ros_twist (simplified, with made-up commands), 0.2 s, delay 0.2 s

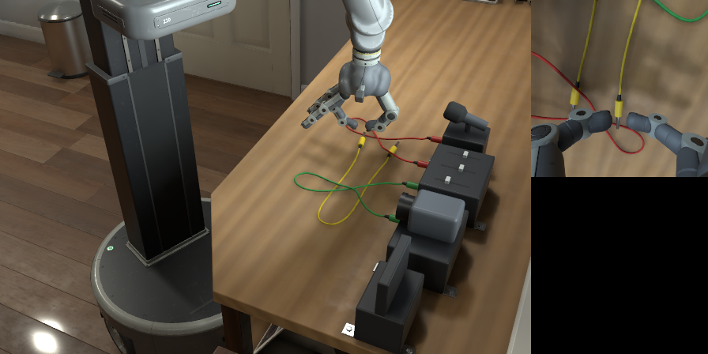R 471 267 57, 0 0 -100, -83 -55 0, 16, tips 0 -21 157, 30 125 157, 0 19 160, -30 125 157. Base. Camera 1282 -641 856, -63 48 -61, 63 77 -4

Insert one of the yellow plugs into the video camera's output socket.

twist: {linear: {x: 0.006, y: -0.008, z: -0.091}, angular: {x: 0.00, y: 0.00, z: 0.00}}
gripper: {position: 0.016}
thumb: {thumb_x: 0.000, thumb_y: 0.000, thumb_z: 0.000}
index: {index_x: 0.000, index_y: 0.000, index_z: 0.000}
middle: {middle_x: 0.000, middle_y: 0.000, middle_z: 0.000}
ring: {ring_x: 0.000, ring_y: 0.000, ring_z: 0.000}
cmd_vel: {linear: {x: 0.000, y: 0.000}, angular: {z: 0.00}}
